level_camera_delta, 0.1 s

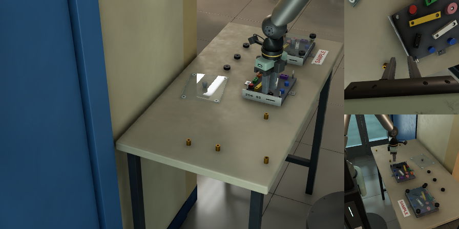R 296 976 1565, 0 100 0, 74 0 67, 26. Camera 1849, -1 57 82, 100 3 0

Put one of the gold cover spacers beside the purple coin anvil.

R491507451500474500502
